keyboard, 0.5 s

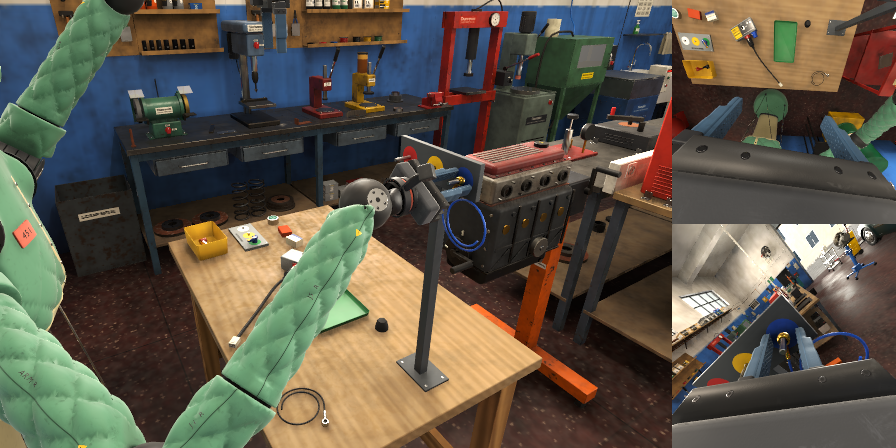R 229 297 776, 86 0 51, 44 50 -74, 33. L -134 77 1040, 0 100 0, 35 0 -94, 110. Camera 865, 0 44 90, 100 0 0

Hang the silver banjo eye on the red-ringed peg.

R> a15 s9
